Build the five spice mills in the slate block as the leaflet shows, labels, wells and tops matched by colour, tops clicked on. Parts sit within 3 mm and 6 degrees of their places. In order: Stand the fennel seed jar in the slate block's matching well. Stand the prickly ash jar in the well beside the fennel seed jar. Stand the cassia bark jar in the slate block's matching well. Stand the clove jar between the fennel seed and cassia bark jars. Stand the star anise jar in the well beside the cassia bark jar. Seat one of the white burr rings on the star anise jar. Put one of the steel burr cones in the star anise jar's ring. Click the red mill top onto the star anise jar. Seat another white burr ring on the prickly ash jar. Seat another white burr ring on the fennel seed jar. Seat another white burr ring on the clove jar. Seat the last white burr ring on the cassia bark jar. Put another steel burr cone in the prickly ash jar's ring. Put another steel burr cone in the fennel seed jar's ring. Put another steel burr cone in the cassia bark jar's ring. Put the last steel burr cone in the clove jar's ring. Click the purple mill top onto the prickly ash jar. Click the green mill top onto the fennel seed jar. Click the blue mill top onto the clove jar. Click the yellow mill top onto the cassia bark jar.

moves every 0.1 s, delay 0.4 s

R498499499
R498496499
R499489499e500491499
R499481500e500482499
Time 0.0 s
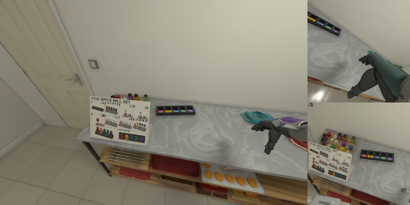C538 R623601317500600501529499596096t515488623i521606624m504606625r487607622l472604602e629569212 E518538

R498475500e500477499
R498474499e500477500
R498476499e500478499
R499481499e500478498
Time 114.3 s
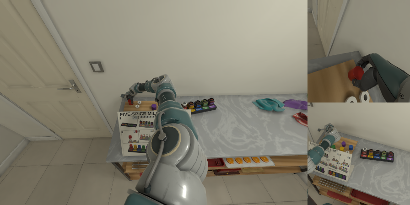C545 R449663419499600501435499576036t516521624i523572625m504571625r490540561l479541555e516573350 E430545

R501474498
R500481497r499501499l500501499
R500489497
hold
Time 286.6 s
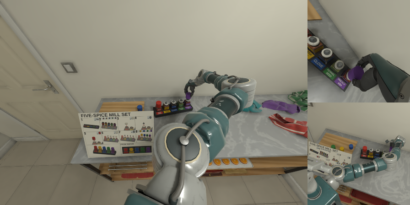C545 R576640415506599486460515590036t515521624i523572626m505571625r490543556l478542551e580561323 E430545

R499501497
R499500496
R500500495
hold
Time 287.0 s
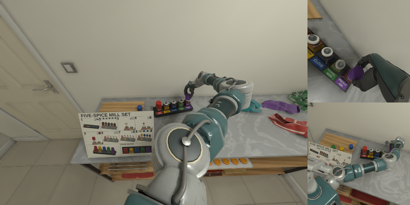C545 R576642415506599486460515590036t515521624i523572626m505571625r490543556l478542551e579562323 E430545

R499501497501500500500
R498503498502500500500
R498502499502500501500
R497501501
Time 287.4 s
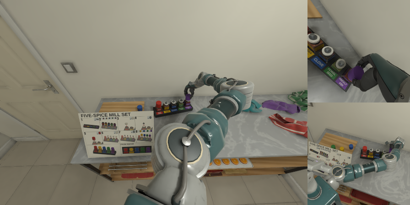C545 R577643414506599486460515590036t515521624i523572626m505571625r490543556l478542551e580562322 E430545

R497501502
R497502500
R498502498
R499501496
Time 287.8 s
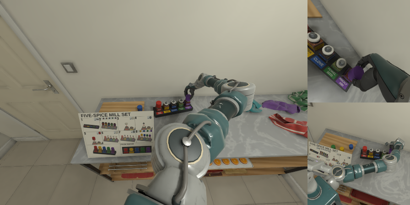C545 R577644414505599488460513591036t515521624i523572626m505571625r490543556l478542551e580564322 E430545

R500500495501500500500
R500500495502500500500
R500501495505500502500
R500502495508500503500
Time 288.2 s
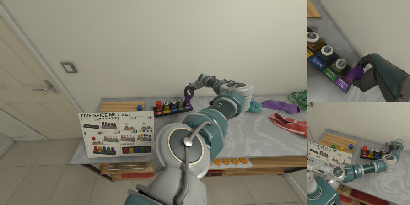C545 R576645414505599488459513590036t515521624i523572626m505571625r490543556l478542551e580564322 E430545

R499502496508500503500
R499502497506500503500t504545480i497473491
hold
hold
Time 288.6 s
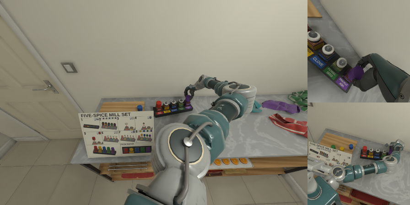C545 R577646413503600495459505591036t515521624i523572626m505571625r490543556l478542551e584566317 E430545

hold
hold
hold
R498502499
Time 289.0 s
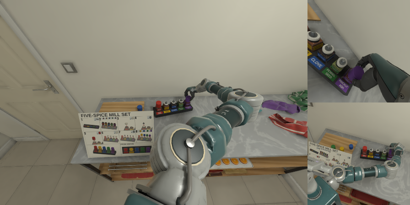C544 R577647413500600501459499591036t514521624i523572626m505571625r490543556l478542551e585569315 E430545

R498506499
R498508499
R499509498
R499511498
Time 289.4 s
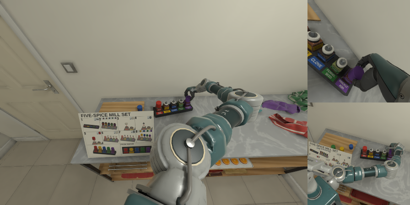C544 R577647413500600500459499591036t514521624i523572626m505571625r490543556l478542551e585569315 E430545

R499512499t507545480i498475492
R499510498
R499509498
R499505498e499499500
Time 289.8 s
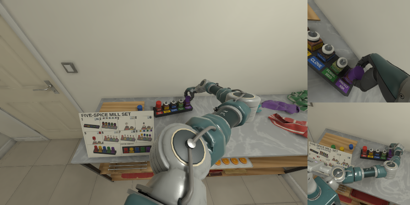C544 R577648414499600501460499591035t513521624i523572625m505571625r490543556l478542551e584571317 E430545

R498499497e501495499
R498494497e502495498
R498489497e502494498
R498486497e501494500
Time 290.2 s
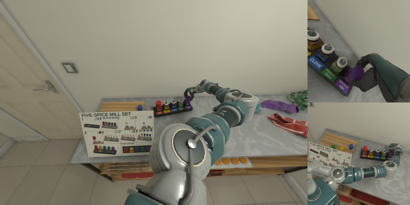C544 R577648415499600501460499592035t514521624i526571625m505571625r490543556l478542551e584570318 E430545

R498487497e499494503
Re498500502
R498496499
R498498499
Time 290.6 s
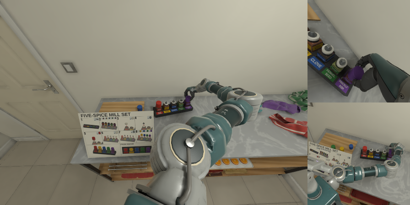C545 R577646413500600500459500591035t514521624i526571625m506571625r490543556l478542551e585566314 E430545

hold
R499500499
R498505499
R498510499
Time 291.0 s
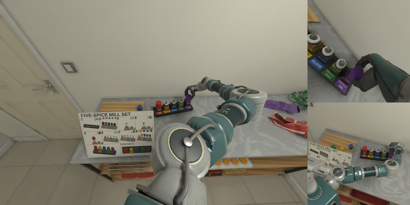C545 R577643413500600501459499591035t514521624i526571625m506571625r490543556l478542551e586565314 E430545

R498509499
R498506499
hold
hold
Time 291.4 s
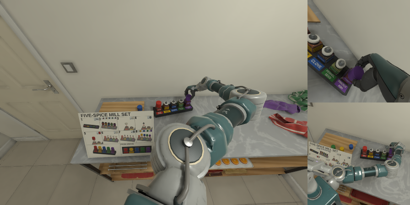C545 R577645413500600500459499591035t514521624i526571625m506571625r490543556l478542551e585567315 E430545

hold
hold
hold
Rt503525493i497488497m500488496
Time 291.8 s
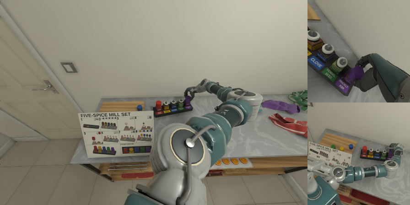C545 R577647413500600500459499591035t514521624i526571625m506571625r490543556l478542551e585568315 E430545

Rt500499500i500499500m500499500
R499498498i500501500m500501500
R499496498t500499500i501502500m500501500
R498487498t500500499i500502500m500502500
R495477498t500499500i500502500m500502500
R484475495500498500500t501493500i499507500m500508500r500500503l500499503
R470479492500495500500t501492501i499507500m500509500r500499504
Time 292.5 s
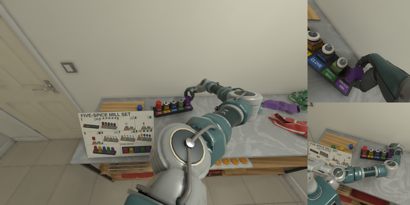C545 R577647413500600500459500591040t514518624i526573626m506573626r490543556l478542551e585568315 E430545

R457488490500493500500t501496501i498505500m500505500r500497504l501498506e499481503
R448495489500491500500r500499505l500499503e496484507
R443500488500491500500t500501500r500499504l500500503
R443500488500491500500r500500504l500500502
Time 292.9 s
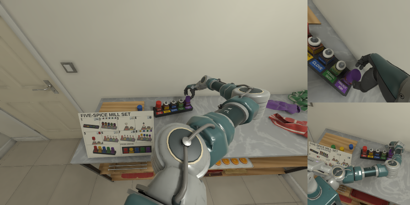C544 R571638411500600501456499590053t514512624i525580626m506581626r490542559l478541553e587560313 E430545

R443499488500490500500
R444499488500490500500t500501500r500500502
R443500488500490500500l501500501
R443500487499490500500
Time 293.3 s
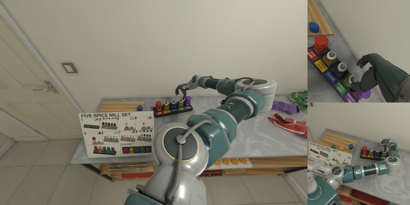C544 R548638407500600501445499583055t515512625i524581626m506582626r490540564l478540558e585553316 E430545

R444501487499490500500
R444501488500490500500l500499501
R444503488500490500500
R444504487500490500500
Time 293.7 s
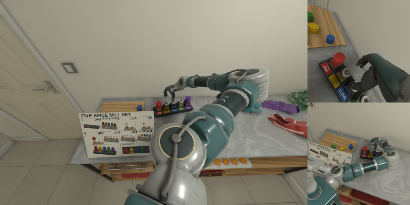C544 R527638402500600501434499575054t515512625i524581626m506582626r490540566l479540559e579548323 E430545

R444505487500491501500
R444506487500491501500
R445507488500492500500
R445509488501492500500
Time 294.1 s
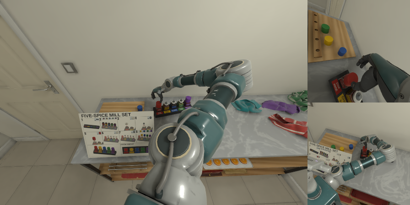C544 R504639397500600500424500564054t515512625i524581626m506582626r490540566l479539560e570547332 E430545

R445510487501492500500
R446511487500491500500
R447512486500491500500
R446512487500491501500
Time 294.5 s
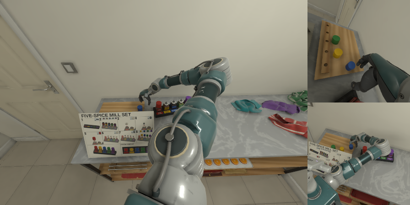C545 R480642392500600500416500554054t515512625i524581626m506582626r490540566l479539560e557551341 E430545

R446512487500491501500
R448512487500491500500
R454511488501491500500
R461510489501491500500
